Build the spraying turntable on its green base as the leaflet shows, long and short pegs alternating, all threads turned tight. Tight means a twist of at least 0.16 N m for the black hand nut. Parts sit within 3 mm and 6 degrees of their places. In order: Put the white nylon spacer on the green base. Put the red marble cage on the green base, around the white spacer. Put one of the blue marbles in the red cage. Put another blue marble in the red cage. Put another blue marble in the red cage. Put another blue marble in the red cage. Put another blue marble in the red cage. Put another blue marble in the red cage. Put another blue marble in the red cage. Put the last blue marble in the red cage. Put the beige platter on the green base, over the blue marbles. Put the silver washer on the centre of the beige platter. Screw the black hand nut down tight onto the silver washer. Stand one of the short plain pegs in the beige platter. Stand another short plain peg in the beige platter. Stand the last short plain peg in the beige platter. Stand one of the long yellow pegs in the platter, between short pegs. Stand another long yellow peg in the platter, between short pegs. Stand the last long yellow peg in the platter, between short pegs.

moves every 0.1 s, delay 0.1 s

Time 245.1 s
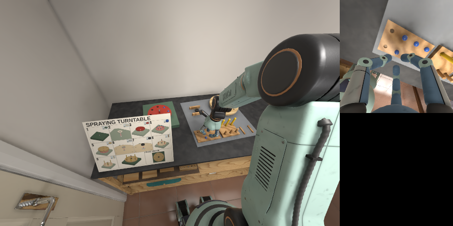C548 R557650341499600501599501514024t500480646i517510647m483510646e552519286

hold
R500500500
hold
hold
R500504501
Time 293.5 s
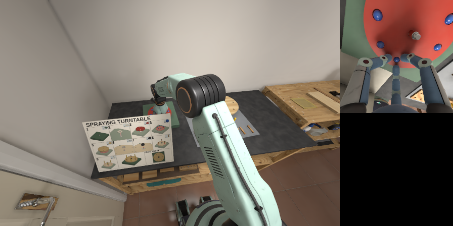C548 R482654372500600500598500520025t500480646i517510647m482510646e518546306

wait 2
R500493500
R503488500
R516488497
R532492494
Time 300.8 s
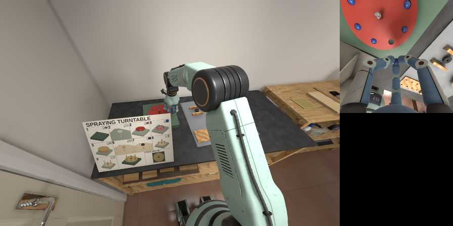C548 R498640379501600500598499521011t500487645i511507646m487506646e527540305

R491500503
hold
hold
hold
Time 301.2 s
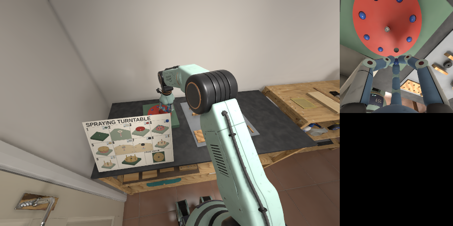C548 R493640380500600500598500521011t500487645i511507646m487506646e524543306

hold
R500504500
R500510501
R499518501
R499523502
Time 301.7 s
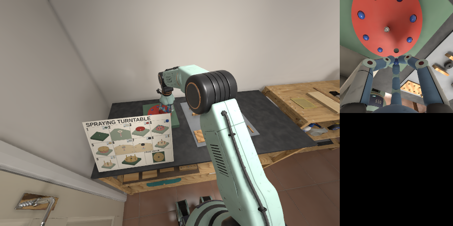C548 R493642381500600500598500521011t500487645i511507646m487506646e524544307

R499522501
R500517501
R500513500
R500510500t500505498i493496497m508496496
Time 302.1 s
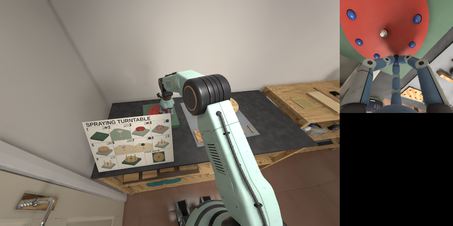C548 R492651381500600500598500521011t500487645i511507646m487506646e523548310

Rt500502499i498499499m503499499
Rt500499500i501501500m499501500
Rt500497500i502502500m497502500
Rt500496500i503502500m496502500
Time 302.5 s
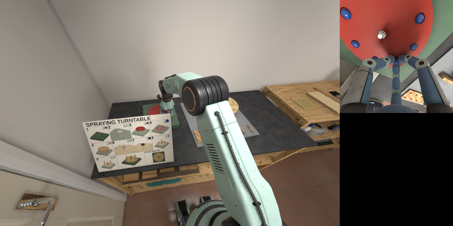C548 R492654381500600500598500521013t500486646i512507646m487507646e522549310

hold
Rt500497500i503502500
Rt500497500i503501500m499501500
hold
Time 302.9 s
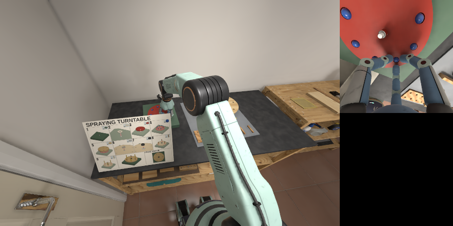C548 R492654381500600500598500521020t500482646i515509646m483509646e522549310

Ri502501500
Rt500499501
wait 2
R500494500
R501485500
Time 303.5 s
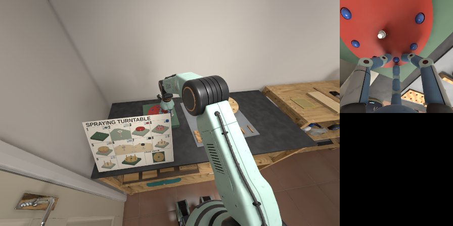C548 R492654381500600500598500521025t500480647i518510646m483510646e522549310

R505472501501501501500
R512463504502503502500t500494500i505503501m494504501
R527469509505506504500t500486500i512507501m488508501
R542481515507509507500i511506500
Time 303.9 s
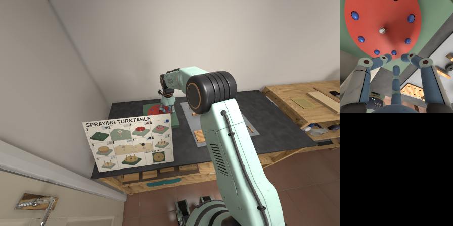C548 R495643382499600502598501519027t500478647i518511646m482510646e525543307

R550492519508510509500m492504500
R552498520508511509500
R553500520508511510500
R552500519508511510500
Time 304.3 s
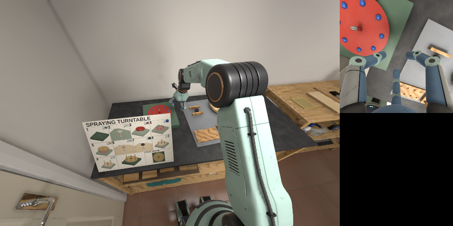C548 R515638390488598514599512505052t500466647i529517647m471517647e538536305

R554500518508511511500
R553500516507510511500
R554501514507511512500
R555502511507511512500
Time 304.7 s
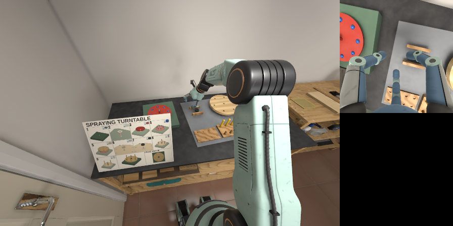C548 R537637399475593528596528491053t500466647i529517646m470517647e551536305

R556501507506510512500
R556500504506510513500
R557501501506510514500
R555502497505509514500
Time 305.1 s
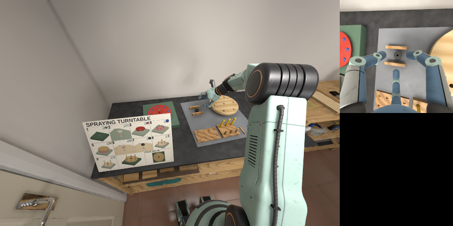C548 R562638403464584541586547480053t500466647i529517646m470517647e565538306

R556501494505509515500
R556501491505509515500
R555501488505508515500
R554501486504508515500
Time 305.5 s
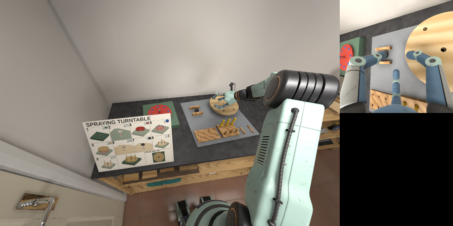C548 R586638401453571553570566473053t500466647i529517646m470517647e581543305

R554502484503507515500
R552502483504506515500
R553504483504506515500
R552507484503506515500
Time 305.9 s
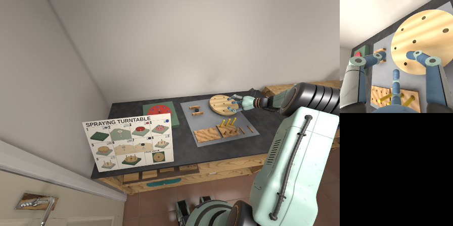C548 R609638395445556562550582471053t500466647i529517646m470517647e597552302

R544515486502505514500
R536524489502504511500
R524532493501502507500
R514535496501501504500
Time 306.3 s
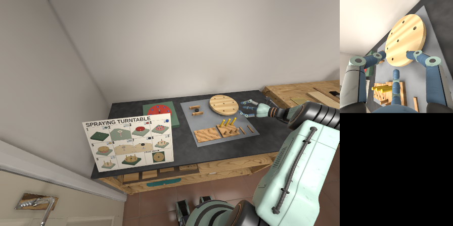C548 R629643389440542568530591471053t500466647i529517646m470517647e612568299

R506529498501501502500
R502519500
R500510500
hold
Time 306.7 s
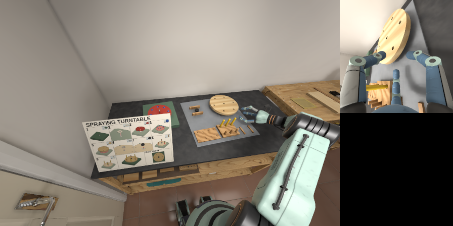C548 R633655387439539569526592471053t500466647i529517646m470517647e616581299

hold
hold
hold
R497504504
R494507508500500501500
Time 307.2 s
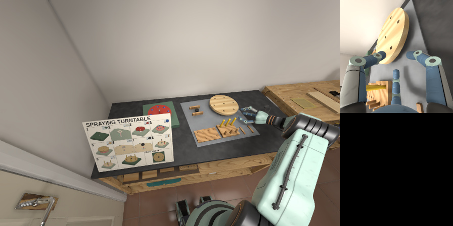C548 R633656387439539569526592471053t500466647i529517646m470517647e616581299

R490510513
R487510517501500501500
R484507519
R484502519
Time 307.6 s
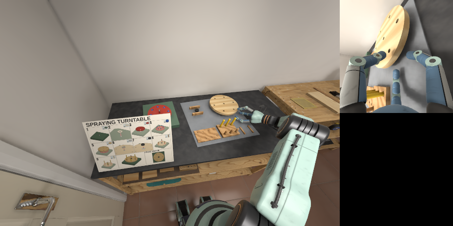C548 R629660393438538569525593472053t500466647i529517646m470517647e615586302

R487499515502500502500
R492498510503500504500t500505500i496498500m505497500
R496497505504500506500
R499496501505501508500t500505500i496498500
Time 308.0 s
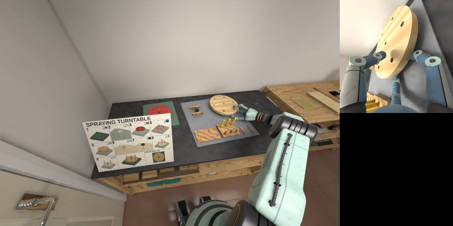C548 R623660399437534569522594474051t500467647i529517646m471516647e612589305

R501496499505501508500t500504499i495497499m506496498
R501497499504500506500t500511496i486491495m515491494
R501498500502500504500t500501500i499499500m501499499
Rt500497501m497501501
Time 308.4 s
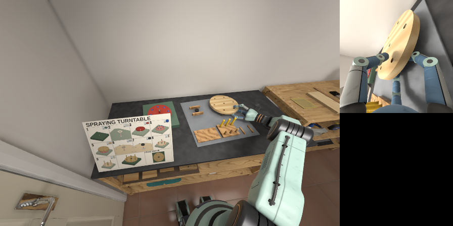C548 R623658399434523572512597480036t500474645i522513646m478513646e613594304

R500499500i507503502m493504502
Rt500503500i500499501m500499501
Rt500508498i490493497m509493497
Rt500519492i476485487m524485487
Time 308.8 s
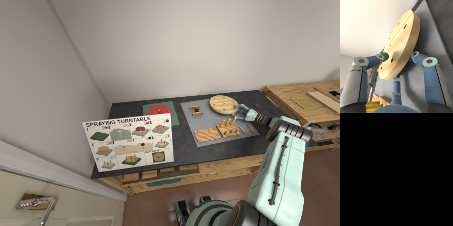C548 R623658399434522572510597480040t500473646i524515647m476515646e613595304

Rt500528485i465479474m535479475
Rt500523487i473483480m526484481
Rt500516493i492489495m508489495
Rt500517492i493489496m506489496
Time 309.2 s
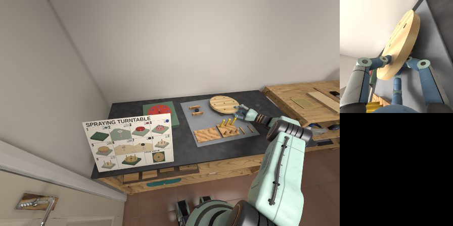C548 R623658399434521572510598480009t500482643i506508639m494507639e613595304

Rt500525485i484483486m516483487
Rt500526484i483482484m517482485
Rt500525486i484481486m516482486
Rt500528483i483481484m516481484
Rt500529482i482480482m518480482
Ri482479481
Rm518479482
hold
hold
Rt500529481i483479482m517479483
hold
Ri484478483m516479483
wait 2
R500497500503500501500t500530480i485478484m515479484
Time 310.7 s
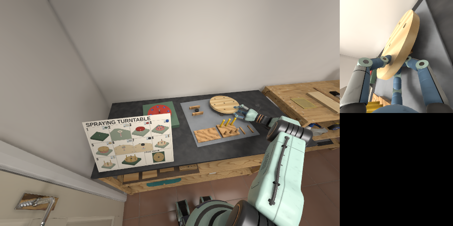C548 R623658399434522572510597480008t500482644i506507641m494507641e613595304

R501493499506500502500
R501489499509499504500i486478484m514478484
R501485499511499505500
R501478498509500505500t500531479i487477485m513478485
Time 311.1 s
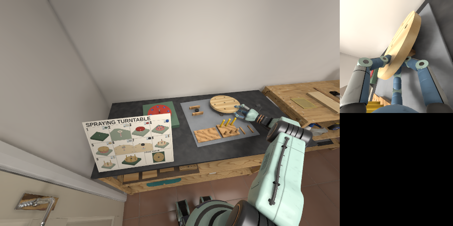C548 R624656399433515573508599487008t500482645i505507641m494507641e614596304

R500471498506500504500
R498464499i488477486m512478486
R495462499
R485467497502499501500t500532478i489477486m511478486
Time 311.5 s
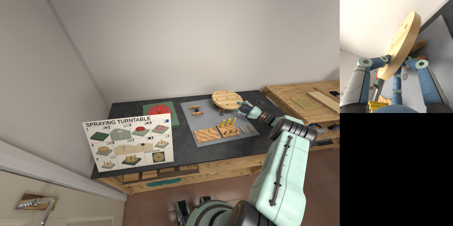C548 R623644399433506574504600495008t500482645i505507641m494506641e614589303

R474474495502498502500
R464482493i490477487m510477487
R458491492501498501500
R455497492501497500500t500532477i491476487m509477487
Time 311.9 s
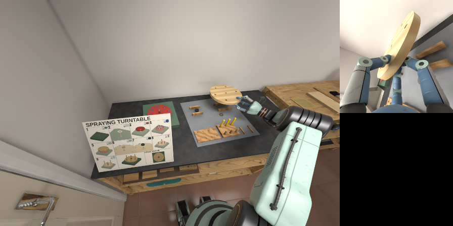C548 R613632397432504573503600497008t500482645i505506641m494506641e608573304

R455499492
R456499492501497501500
R455499492501497501500i492476488m508477488
R455499492501497501500
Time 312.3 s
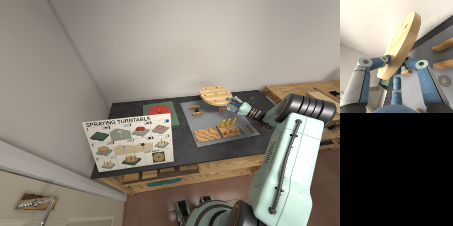C548 R594631393430505571503600497008t500482645i505506641m494506641e599562306

R455500492501497501500
R455499492
R456499492501498501500
R456499491501497501500
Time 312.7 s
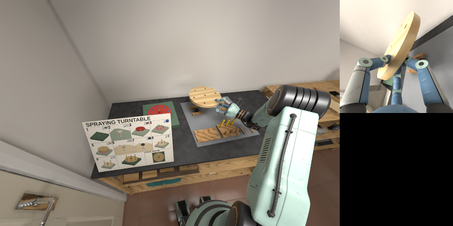C548 R574631390428505569503600497008t500482645i505506641m494506641e590555308

R456499491501497501500
R456499492501498501500
R455499492501498501500
R455499492501497501500t500533476m508477489
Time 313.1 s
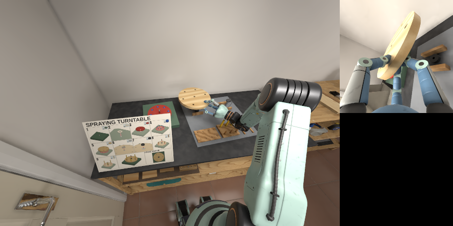C548 R555631386426505567504600497008t500482645i505506641m494506641e580550310

R456499492
R456499492502498501500
R456499492502498501500
R456499492501498501500
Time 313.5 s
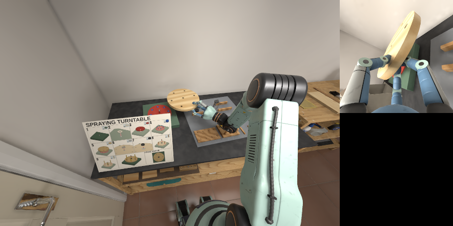C548 R535631382424504565504600498008t500482645i505506641m494506641e570547311

R456499491501498501500
R455499491501498501500
R455499492501498501500
R456500492501498501500
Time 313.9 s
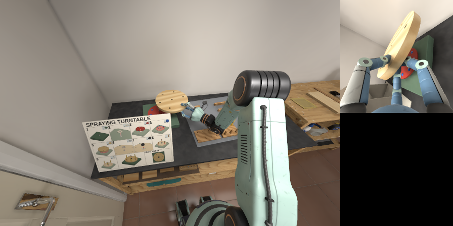C548 R516631379423504563504600498008t500482645i505506641m494506641e558545312

R460501493501498501500
R468508494501498501500t500533475i493477489m507477489
R480515496
R491516498
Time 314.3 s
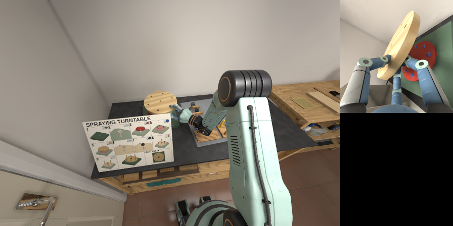C548 R498633376421504561504600499008t500482645i506506641m494506641e548546313

R497512499
R499506499
hold
R500499500501500502500
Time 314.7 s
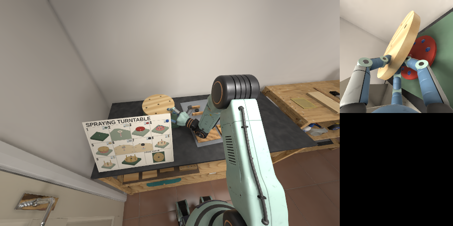C548 R496639375421504561504600499008t500482644i506506641m494506641e546551316

hold
hold
hold
hold
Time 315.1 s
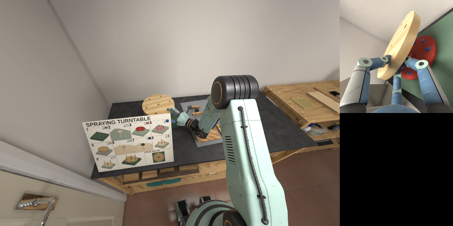C548 R496639375421504561504600499008t500482644i506506641m494506641e546551316

R501500501500499500500
R502500502500499499500
R503500502499499498500
R502500501499499498500
R501500501
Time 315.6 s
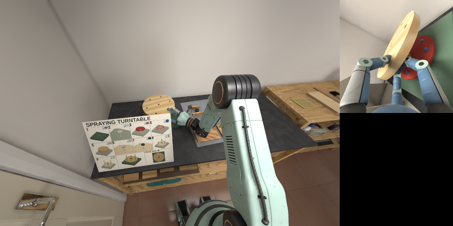C548 R496639376420507560506600497008t500482644i506506641m494506641e547550315

hold
hold
hold
hold
R500504500
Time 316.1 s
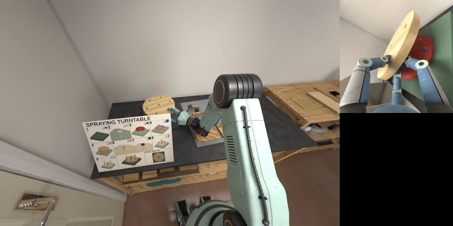C548 R496639376420509559508600496008t500482644i506506641m494506641e547550315

R500510500
R500513500
R500514500
R500514500
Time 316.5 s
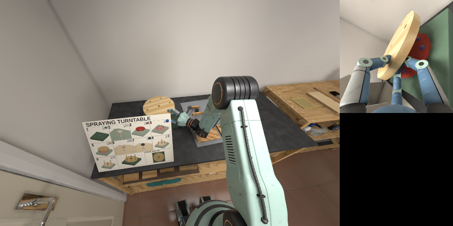C548 R496643376420509559508600496008t500482644i506506641m494506641e547553317

R500512500
R500511499
R500509499
R500508500
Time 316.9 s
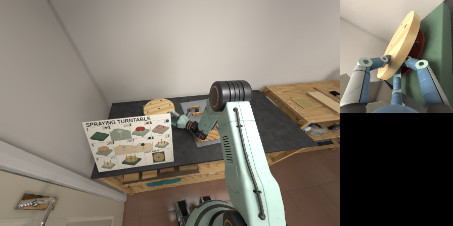C548 R496649376420508559508600497008t500482644i506506641m494506641e547558320

R500506500
hold
hold
R500499500
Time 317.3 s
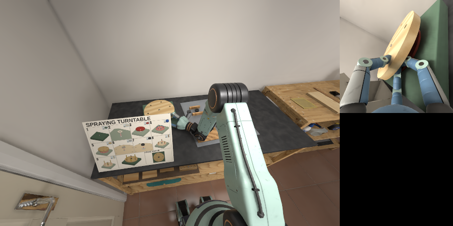C548 R496652376420509559508600496008t500482644i506506641m494506641e547561321

hold
hold
R500499500499500499500
R500498500498500498500
R500498500498500497500
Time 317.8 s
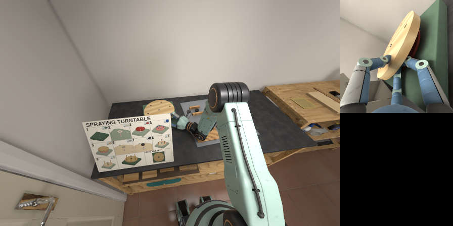C548 R496652376420511559510599495008t500482644i506506641m494506641e546560320

R499498500497500496500t500526483i492484492m508484492
R499498500497500497500t500510496i497495498m503495498
R499498501499500498500t500499500i501500500m499500500
R499499501499500498500t500496500i503501500m497501500
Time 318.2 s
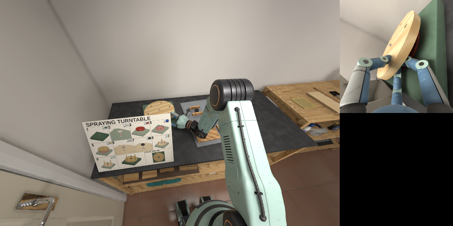C548 R496652376421518558515598490009t500482644i506508642m494507642e546556318

R499499501498500498500t500495500i504501500m496501500
R499499501498500498500t500489501i515505502m486505502
R499499500499500498500t500487502i520507504m481507504
R502500498498500498500t500494502i521506504m480507504
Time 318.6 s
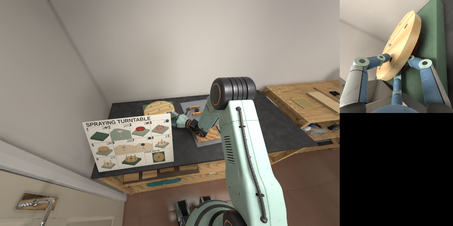C548 R496651376421522558518598488027t500473645i514512643m485511643e546553317

R505500496497500498500t500500501i517504503m484505503
R507501495497500497500i511501502m489503502
R507501495496501496500m494501501
R505502497495501494500i502498500m498499501
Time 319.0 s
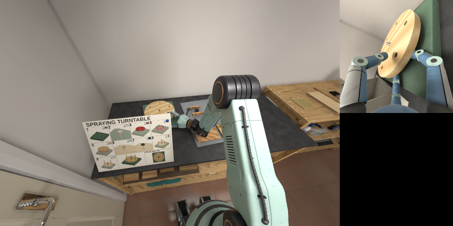C548 R498652375422527557522596484055t500470647i534519647m467518647e547551316

R504503497495500493500i498497500m501498500
R506502496496500495500i496496499m504497500
R508501494498500497500i494496499m505497499
R510499493i494496499m506497499
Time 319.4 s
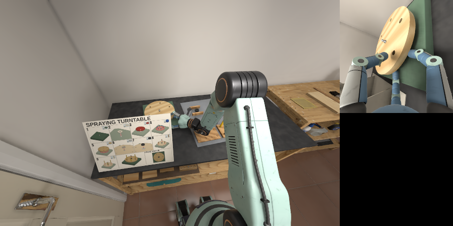C548 R501653373425537556529593478053t500470647i533517647m467517648e547547313

R511498492499500499500i494498499m506498499
R514496489498500498500
R517490486496500495500i497500500
R513479490493500491500
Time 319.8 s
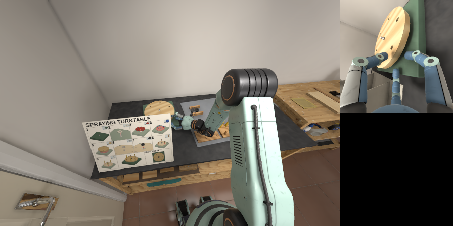C548 R506652369427540555532592476044t500470647i526514646m473515647e550544311

R506469495490499488500m501500500
R502466498490499486500
R501467499490500486500
R501475500492501490500
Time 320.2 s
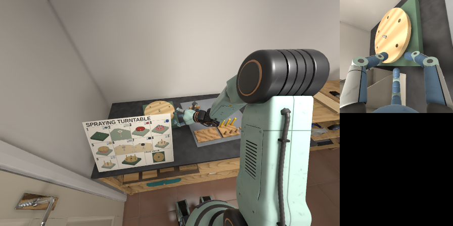C548 R509640366435559547548581465043t500471647i525514647m474515647e549527297

R501485501496500494500
R500494501498500497500
R500498500
hold
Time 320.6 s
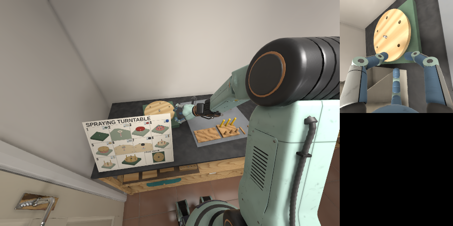C548 R510634366440567544554574460043t500470647i525514647m474515647e548520288

R500500500
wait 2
Rt500498501i502502501m498501501
Rt500485504i513508504m487508504
Rt500469505i529517504m471517504
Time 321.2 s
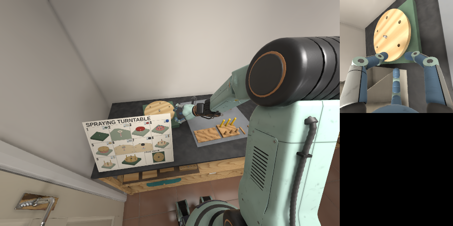C548 R510634366440567544554574460046t500469647i526515647m473515647e548520288

Rt500459501i539522500m461522500
Rt500465497i533519496m467519496
Rt500477495
Rt500488496
